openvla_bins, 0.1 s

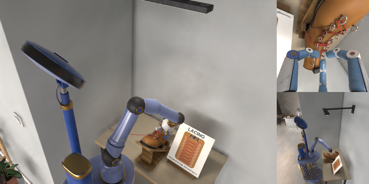R 164 261 1571, -30 41 86, -64 -76 14, 19, tips 0 -17 133, 15 9 132, -15 9 132. Base. Camera 2174, 2 -82 -57

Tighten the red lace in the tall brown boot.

133 141 133 147 116 145 35 128 128 128 128 128 128 128 128 128 128 128 128
